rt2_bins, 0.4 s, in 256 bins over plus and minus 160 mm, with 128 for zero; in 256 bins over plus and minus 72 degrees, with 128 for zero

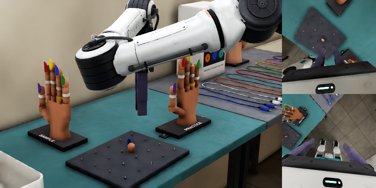R 370 45 348, 0 0 -100, -1 -100 0, 128. L 303 481 126, 0 0 -100, 98 21 0, 30. Camera -824 390 553, 94 8 -32, 8 -100 0

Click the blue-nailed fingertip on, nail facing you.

0 128 128 128 128 128 128 0 106 142 104 128 128 178 195
